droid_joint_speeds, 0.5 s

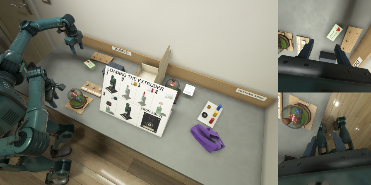R joints 110 10 -85 110 -67 91 -79, 295 35 197, -2 0 -100, 0 -100 0, 45. L joints 130 79 -112 102 -79 105 -12, 387 434 201, 0 0 -100, 57 82 0, 60. Torso joints 307. Base. Camera 658 -515 939, 9 59 -80, 99 -14 0

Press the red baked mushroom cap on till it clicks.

done
